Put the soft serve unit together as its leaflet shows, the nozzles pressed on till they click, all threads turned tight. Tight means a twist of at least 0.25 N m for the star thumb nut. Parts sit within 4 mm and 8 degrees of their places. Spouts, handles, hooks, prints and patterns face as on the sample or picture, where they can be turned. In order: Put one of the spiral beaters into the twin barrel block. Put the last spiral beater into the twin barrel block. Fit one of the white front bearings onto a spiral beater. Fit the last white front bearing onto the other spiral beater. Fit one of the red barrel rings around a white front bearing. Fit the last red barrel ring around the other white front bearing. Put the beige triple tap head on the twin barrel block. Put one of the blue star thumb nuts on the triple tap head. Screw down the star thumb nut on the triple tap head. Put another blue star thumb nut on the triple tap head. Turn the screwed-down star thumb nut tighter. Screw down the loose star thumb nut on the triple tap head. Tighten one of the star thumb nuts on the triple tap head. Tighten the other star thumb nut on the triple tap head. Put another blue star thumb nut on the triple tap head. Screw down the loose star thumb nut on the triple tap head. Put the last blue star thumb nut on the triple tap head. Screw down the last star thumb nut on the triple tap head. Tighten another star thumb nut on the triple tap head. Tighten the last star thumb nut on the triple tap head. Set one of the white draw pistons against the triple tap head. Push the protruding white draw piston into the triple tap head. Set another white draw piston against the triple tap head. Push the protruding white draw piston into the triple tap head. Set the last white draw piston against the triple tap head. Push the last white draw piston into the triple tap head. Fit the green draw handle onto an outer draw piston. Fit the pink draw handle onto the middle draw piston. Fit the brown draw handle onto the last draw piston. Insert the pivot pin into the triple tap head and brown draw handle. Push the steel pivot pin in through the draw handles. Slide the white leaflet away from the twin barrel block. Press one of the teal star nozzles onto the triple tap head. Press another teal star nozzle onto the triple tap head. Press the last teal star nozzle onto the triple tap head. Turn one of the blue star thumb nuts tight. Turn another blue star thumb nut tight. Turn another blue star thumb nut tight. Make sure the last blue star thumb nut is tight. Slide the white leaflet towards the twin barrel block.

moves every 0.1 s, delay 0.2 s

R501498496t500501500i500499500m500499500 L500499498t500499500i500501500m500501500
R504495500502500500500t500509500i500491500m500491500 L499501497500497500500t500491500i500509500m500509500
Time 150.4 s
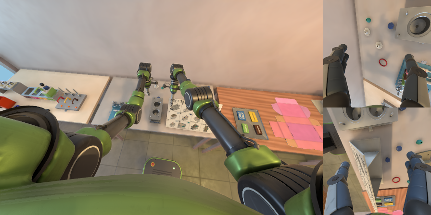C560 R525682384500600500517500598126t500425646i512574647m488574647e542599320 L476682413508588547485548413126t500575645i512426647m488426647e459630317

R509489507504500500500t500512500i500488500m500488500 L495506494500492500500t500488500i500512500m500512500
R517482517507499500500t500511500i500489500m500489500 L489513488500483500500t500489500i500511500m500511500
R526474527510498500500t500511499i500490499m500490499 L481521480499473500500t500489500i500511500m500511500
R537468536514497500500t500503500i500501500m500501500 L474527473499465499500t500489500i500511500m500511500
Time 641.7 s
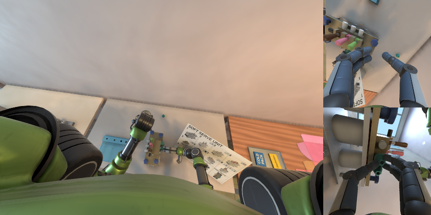C559 R506714287401498517498404474006t500497641i512521647m488519647e552649203 L478675319500600500483500599022t500520646i512481646m488481647e434652237

hold
R493503501
R491503501
R488504501
R487504501
hold
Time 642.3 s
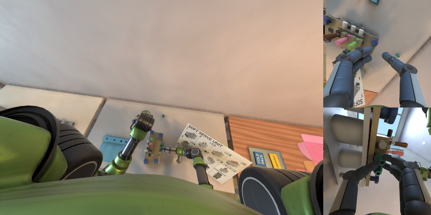C559 R505714288401498517498404474006t500497641i512521647m488519647e553649203 L478675319500600500483500599022t500520646i512481646m488481647e434652237

hold
hold
hold
R487503501
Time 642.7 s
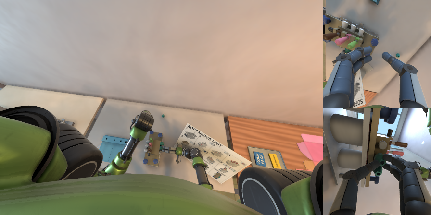C559 R504714288401497517499404474006t500497640i512521647m488519647e552649204 L477675320500600500483500599022t500520646i512481646m488481647e432652237

R486503501
R486502501
R485502501
hold
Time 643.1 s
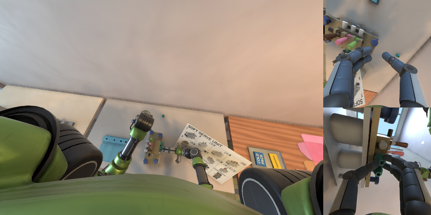C559 R503714288401497517499404474007t500496641i512521647m488519647e553649204 L477675319500600500483500599022t500520646i512481646m488481647e433652237

hold
hold
R485502501
hold
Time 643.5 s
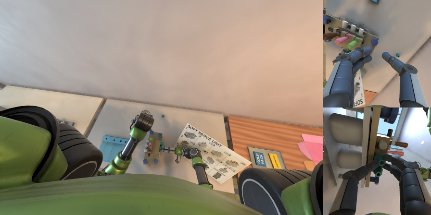C559 R502714288402496517499404473007t500496641i512521646m488519647e552649204 L476675320500600500483500599022t500520646i512481646m488481647e432652237

hold
R486502501t500512494i500480493m500480492
R487502501t500510496i500483495m500482494
Rt500508497i500484495m500483494
Rt500506498i500485496m500484495
Rt500506498i500486496m500485495
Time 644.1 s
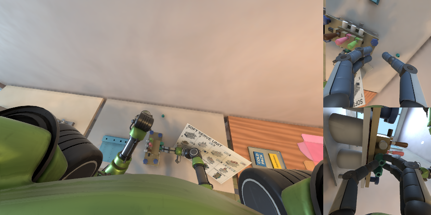C559 R503714288401496517499404474007t500496641i512521646m488519647e553649204 L476675320500600500483500599022t500520646i512481646m488481647e432652237

Rt500506498i500487497m500486496
R488502501m500487496
Rt500506498i500488498
R490502501
R493501500
R497501499499500496500
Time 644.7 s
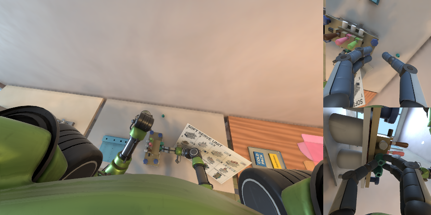C559 R503714288401497517499404474009t500494642i512521646m488519646e553649204 L477675320500600500483500599022t500520646i512481646m488481647e432652237

R500500499t500505498i500489497
R501500499t500503499i500490498m500490497
Rt500494501i500496499m500497498
Rt500484503i500503500m500504500
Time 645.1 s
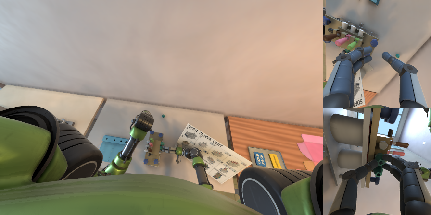C559 R504714287401498517497403474009t500493642i512521646m488518647e553649203 L477675319500600500483500599022t500520646i512481646m488481647e434652237

R500501499t500481503i500505500m500507500
Rt500484502i500506500m500508500
Rm500507500
Rt500497500i500502500m500503500
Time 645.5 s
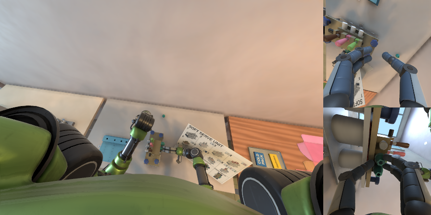C559 R505714287401500517496403474023t500481645i512522646m488521646e554649203 L478675319500600500483500599022t500520646i512481646m488481647e435652237

hold
Rm500499500
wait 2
R508500498
R516499497500500499500t500496500i500503500m500504500
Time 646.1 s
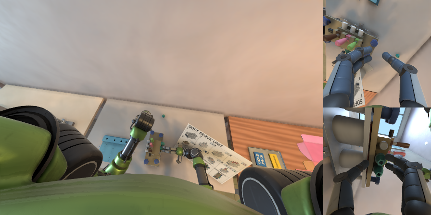C559 R505714287401500517495403475036t500473646i512526647m488526646e554649202 L478675319500600500483500599022t500520646i512481646m488481647e435652237

R521497497500500496500
R521493500501499491500i500503500
R516478509503497482500
R510461521504495473500
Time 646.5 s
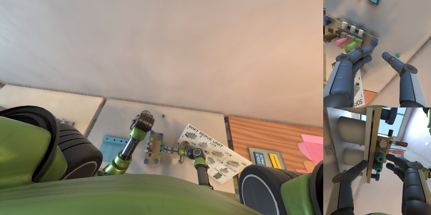C559 R510714286401502517493404475041t500470646i512528647m488529647e550648202 L478675319500600500483500599022t500520646i512481646m488481647e434652237

R501445536506493467500
R493439548507491464500
R486448559508488464500
R481465565508485465500
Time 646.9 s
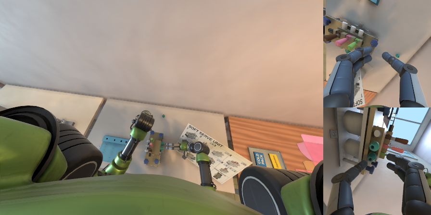C559 R513703293405530511468410470043t500469646i512529647m488530647e552647199 L478675319500600500483500599022t500520646i512481646m488481647e435652237

R478491570509482467500
R478513573510480469500
R481531574511479471500
R486542573512478474500
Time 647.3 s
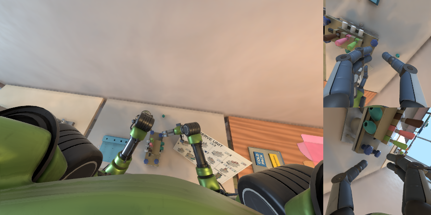C559 R508694314423563500443431455043t500469646i512529647m488530647e560653218 L478675319500600500483500599022t500520646i512481646m488481647e434652237

R491546572513478477500
R496547572514478478500
R500545573516478479500
R503542574518478480500
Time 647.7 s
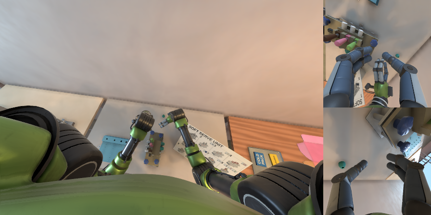C560 R504708337445583493441455433043t500469646i512529647m488530647e554654244 L478675319500600500483500599022t500520646i512481646m488481647e435652236

R505539569520477481500
R506536560521478482500
R505531540518481486500
R504525522513487491500
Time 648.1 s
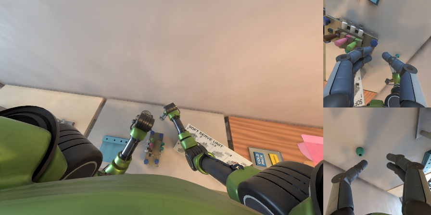C560 R506721361465594499453481414043t500469646i512529647m488530647e546650264 L478675319500600500483500599022t500520646i512481646m488481647e435652236

R503517508508492495500
R502510501505496498500
hold
R501502499
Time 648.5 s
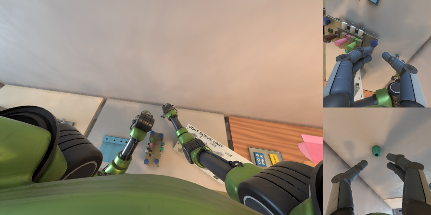C560 R507729369475597507465498406043t500469646i512529647m488530647e543647272 L478675319500600500483500599022t500520646i512481646m488481647e434652236

hold
hold
hold
hold
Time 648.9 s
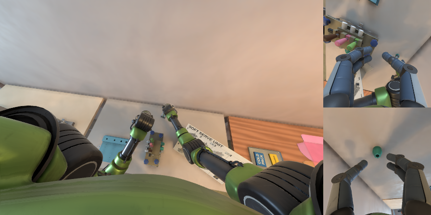C560 R507730369476597509466500406043t500469646i512529647m488530647e543647272 L478675319500600500483500599022t500520646i512481646m488481647e435652236

hold
hold
hold
R501499498
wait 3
R500500499500502500500
R500501499500505500500
R499502499500509500500
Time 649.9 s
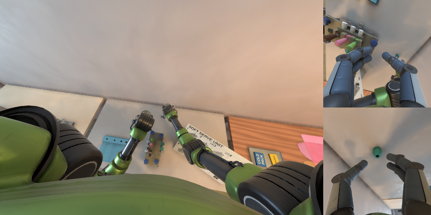C560 R507730369476597509466500406043t500469646i512529647m488530647e543647271 L478675319500600500483500599022t500520646i512481646m488481647e435652236

R499504499500512500500
R499505499501513500500
R499507499501512500500
R499512498500509500500
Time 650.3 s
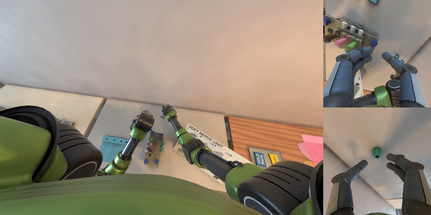C560 R507731369476597510459500409043t500469646i512529647m488530647e543647272 L478675319500600500483500599022t500520646i512481646m488481647e434652236

R499516499
R500518499
R501517499
R501511499
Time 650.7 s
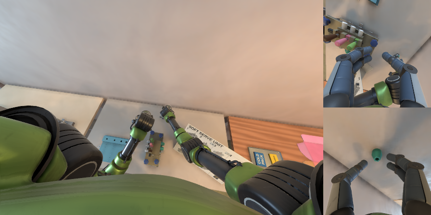C560 R507734369478597513449500414043t500469646i512529647m488530647e541645274 L478675319500600500483500599022t500520646i512481646m488481647e435652236

hold
hold
R500500499t500504500i500496500m500496500
Rt500512500i500488500m500488500
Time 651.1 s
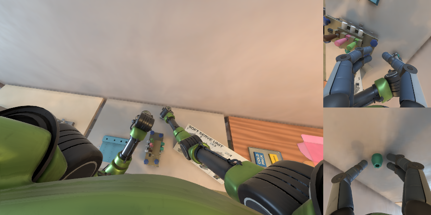C560 R507739369478597513449500414043t500469646i512529647m488530647e540644276 L478675319500600500483500599022t500520646i512481646m488481647e435652236

Rt500512500i500488500
Rt500512500i500488500m500488500
Rt500503499i500498499m500498499
Rt500509497i500493498m500494498
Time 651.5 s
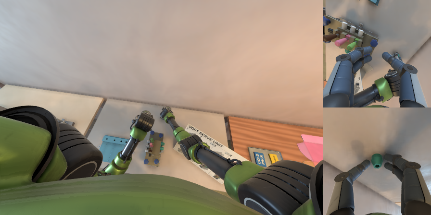C560 R507739369478597513449500414027t500478646i512521647m488522647e539644277 L478675319500600500483500599022t500520646i512481646m488481647e435652236

Rt500516493i500487495m500490496
Rt500517493i500485495m500488496
Rt500515493i500485494m500490496
Rt500515494i500483494m500489496
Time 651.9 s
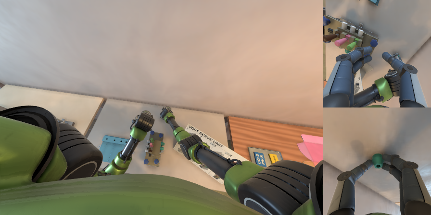C560 R507739369478597513449500414018t500483645i512519647m488516646e539644277 L478675319500600500483500599022t500520646i512481646m488481647e435652236

Ri500482494m500489496
Rt500516494
hold
Rt500517493i500482493m500489496
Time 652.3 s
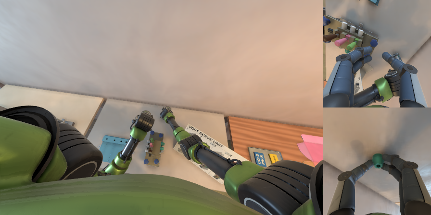C560 R507739369478597513449500414016t500484644i512519646m488515645e539644277 L478675319500600500483500599022t500520646i512481646m488481647e435652236

Rm500488496
R501495499500501500500t500518492i500481493m500488495
R501487499499502501500
R499475493495506505500
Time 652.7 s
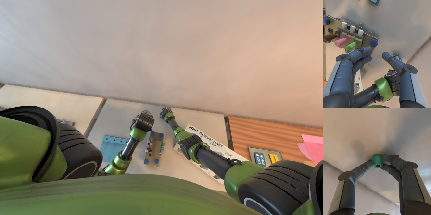C560 R507739369478597513449500414015t500484644i512518647m488514645e539644277 L478675319500600500483500599022t500520646i512481646m488481647e435652236

R497460483490512512500
R495449467485516518500
R492444452484518522500
R492445439484518523500
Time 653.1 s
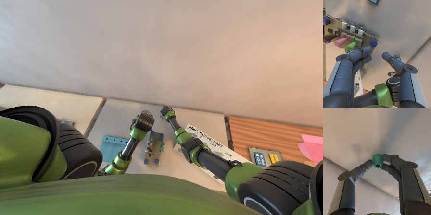C560 R506731366472596509442491419015t500484644i512518647m488514645e542646273 L478675319500600500483500599022t500520646i512481646m488481647e435652236

R494447430485517523500
R497451426486516523500
R501455423488516524500
R506460421489516525500
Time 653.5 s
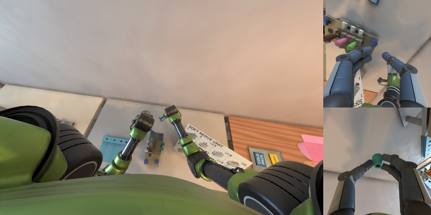C560 R503713348450587502433463436015t500484644i512518647m488514645e549652257 L478675319500600500483500599022t500520646i512481646m488481647e434652236

R511465418490517525500
R516472416491518526500
R520481415493519528500
R524493415494520530500
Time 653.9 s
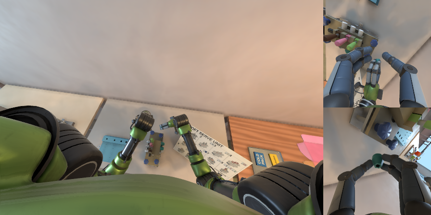C560 R504700323430571505436439453015t500484644i512518647m488514645e557655234 L478675319500600500483500599022t500520646i512481646m488481647e435652236

R526506415495522532500
R523520420497522534500
R518533427499523534500
R507539441501521534500
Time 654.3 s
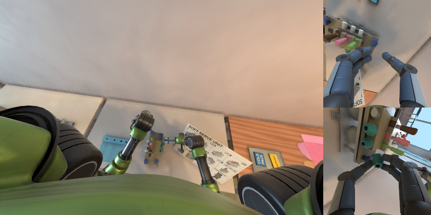C559 R511698297413545518451418471015t500484644i512518647m488514645e562648201 L478675319500600500483500599022t500520646i512481646m488481647e434652237

R492538458503517533500
R482531475504512529500
R480520489504507522500
R484511496502503514500
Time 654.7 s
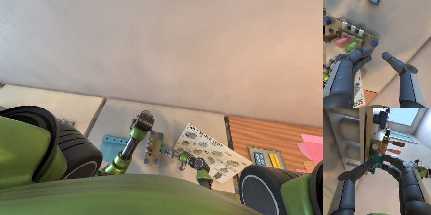C559 R512709279408510538480405477015t500484644i512518647m488514645e548638184 L478675319500600500483500599022t500520646i512481646m488481647e435652237

R489505499501501508500
hold
hold
R498500500
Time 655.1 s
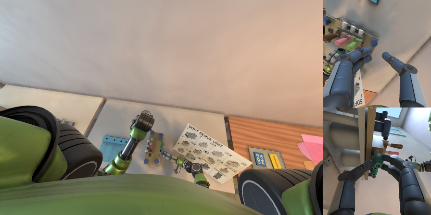C559 R507713277409494541495403475015t500484644i512518647m488514645e556640186 L478675319500600500483500599022t500520646i512481646m488481647e434652237

hold
hold
hold
hold
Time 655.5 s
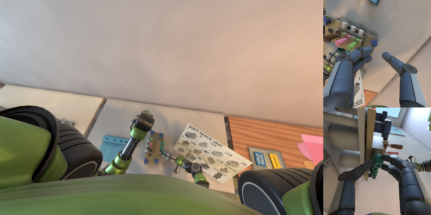C559 R506713277409494541495403474015t500484644i512518647m488514645e559641187 L478675319500600500483500599022t500520646i512481646m488481647e435652237

hold
Rt500517493i500481492
hold
hold
hold
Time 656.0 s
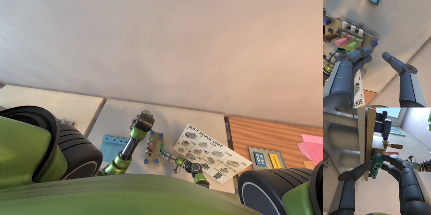C559 R506713277409494541495403474015t500484644i512518646m488514645e558641187 L478675319500600500483500599022t500520646i512481646m488481647e434652237

hold
R499500500
hold
hold
R500500501
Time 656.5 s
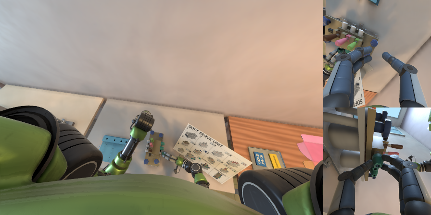C559 R506713277409494541495403474015t500483644i512518646m488514645e559641187 L478675319500600500483500599022t500520646i512481646m488481647e434652237

hold
hold
R500500500
R499500500
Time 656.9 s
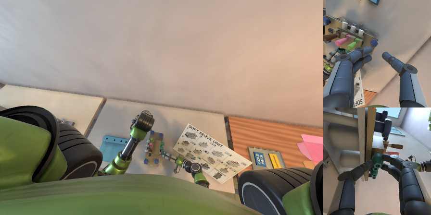C559 R506713278409494541495403474015t500483644i512518646m488514645e559641187 L478675319500600500483500599022t500520646i512481646m488481647e434652237

R497500500501500499500
R494500501502499499500
R492500501
R491499501
R490499501
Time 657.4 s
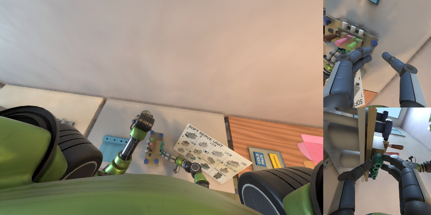C559 R505713278409494541495404474015t500483644i512518646m488514645e562641187 L478675319500600500483500599022t500520646i512481646m488481647e435652237

R489499502
R489499502
R487500502
R485500502
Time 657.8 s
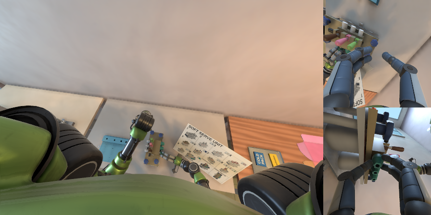C559 R502713278409494541495404473015t500483645i512518646m488513644e569641189 L478675319500600500483500599022t500520646i512481646m488481647e434652237

R484500502t500519491i500484494
R484499503
R483499503
hold
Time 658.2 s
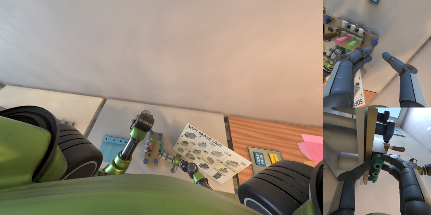C559 R500713278409493541495404473016t500483644i512518646m488514644e574642192 L477675319500600500483500599022t500520646i512481646m488481647e432652237

hold
hold
hold
R485498503501496500500
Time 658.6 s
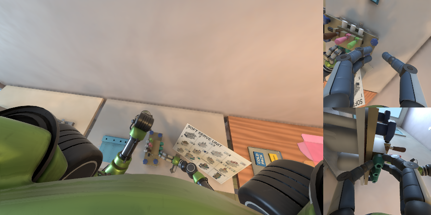C559 R499713279409494542494404473015t500485642i512519646m488515644e576642193 L476675319500600500483500599022t500520646i512481646m488481647e432652236

R484498505501494500500
R484498506501492500500
R484498506501491500500
hold
